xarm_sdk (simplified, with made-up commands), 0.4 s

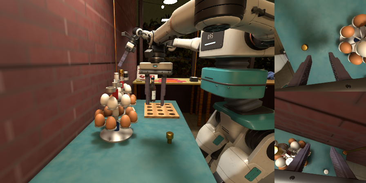R 612 -360 313, 50 2 -87, 5 -100 0, 59. L 412 110 167, 2 5 -100, 95 -30 1, 51. Base. Camera 483 698 339, 1 -98 -21, -100 0 -1
right.set_servo_cartesian([611.7, -360.0, 312.8, 179.7, -30.0, 2.8])
right.set_gripper_position(394)
left.set_servo_cartesian([411.8, 110.0, 167.2, 179.7, -3.1, 72.4])
left.set_gripper_position(336)
base.move(0.0, 0.0, 0.0)

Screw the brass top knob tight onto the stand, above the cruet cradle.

right.set_servo_cartesian([611.4, -360.2, 312.7, 179.7, -30.0, 2.8])
left.set_servo_cartesian([362.7, 141.1, 99.3, 180.1, -0.8, 76.1])
base.move(-0.1, 0.0, 0.0)
